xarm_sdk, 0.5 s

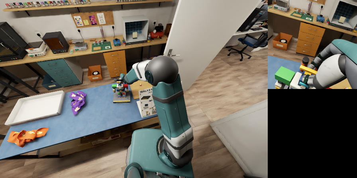R 537 384 1057, -1 44 -90, 99 13 5, 5, tips 15 32 124, 16 61 126, 7 44 67. Base. Head 7 53. Camera 13 182 1686, 59 8 -80, 13 -99 0
arm.set_servo_cartesian([537.0, 384.1, 1056.6, 176.7, -25.8, 98.7])
arm.set_gripper_position(47)
arm.move_thumb(15.5, 32.2, 124.4)
arm.move_index(15.8, 61.3, 125.5)
arm.move_middle(6.7, 43.8, 66.5)
base.move(0.0, 0.0, 0.0)
head.move(7.3, 53.5)

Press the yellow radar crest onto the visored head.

arm.set_servo_cartesian([536.9, 384.3, 1051.6, 176.6, -25.9, 98.8])
arm.set_gripper_position(0)
arm.move_thumb(16.3, 36.9, 123.2)
arm.move_index(16.4, 57.0, 124.3)
arm.move_middle(6.6, 43.7, 66.9)
base.move(0.2, 0.0, 0.0)
head.move(7.4, 53.5)
